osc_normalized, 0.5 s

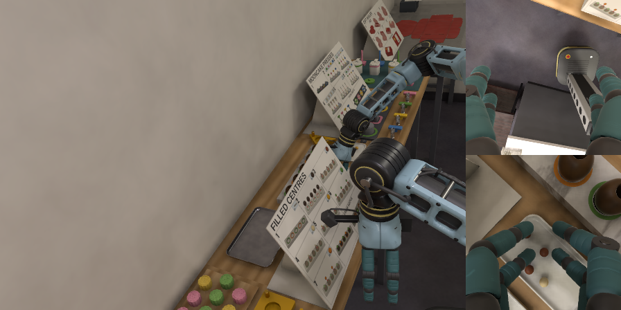R 522 -279 896, 44 24 -86, 47 -88 0, 19, tips 19 -18 131, 19 18 131, -19 18 131, -19 -18 131. L 394 380 1225, 0 0 -100, 0 -100 0, 112, tips 19 66 131, 19 -66 131, -19 -66 131, -19 66 131. Base. Camera 427 865 1823, 30 -77 -56, -95 -23 -19

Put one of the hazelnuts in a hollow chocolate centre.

[0.001, -0.002, -0.065, 0.000, 0.000, 0.000, 0.65, 0.000, 0.000, 0.000, 0.000, 0.000, 0.000, 0.000, 0.000, 0.000, 0.000, 0.000, 0.000, 0.000, 0.000, 0.000, 0.000, 0.000, 0.000, -1.00, 0.000, 0.000, 0.000, 0.000, 0.000, 0.000, 0.000, 0.000, 0.000, 0.000, 0.000, 0.000, 0.000, 0.000, 0.000]
